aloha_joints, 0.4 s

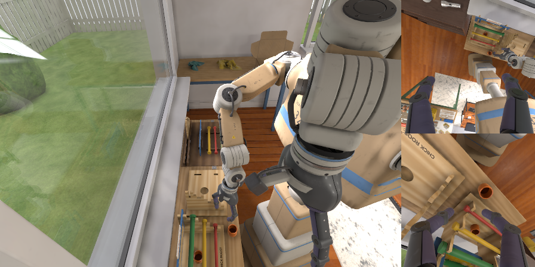R joints 83 -9 -121 75 -55 -8 63, 386 -14 998, 16 8 -98, -38 92 1, 53, tips 0 -35 146, 0 34 147. L joints 155 4 -147 74 -80 73 -139, 389 243 1461, 0 0 -100, 0 -100 0, 126, tips 0 75 146, 0 -74 147. Torso joints 734. Base. Camera 562 361 1800, -19 -72 -67, -95 30 -4
[2.708, 0.068, -2.558, 1.288, -1.390, 1.278, -2.434, 1.00, 0.000, 0.075, 0.146, 0.000, -0.074, 0.147, 1.454, -0.166, -2.104, 1.303, -0.957, -0.144, 1.106, 0.42, 0.000, -0.035, 0.146, 0.000, 0.034, 0.147, 0.734, 0.000, 0.000, 0.000]

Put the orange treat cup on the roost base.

[2.707, 0.069, -2.556, 1.288, -1.391, 1.276, -2.432, 1.00, 0.000, 0.075, 0.146, 0.000, -0.074, 0.147, 1.342, -0.199, -2.106, 1.294, -0.870, -0.277, 0.825, 0.43, 0.000, -0.036, 0.146, 0.000, 0.035, 0.147, 0.734, 0.000, 0.000, 0.000]
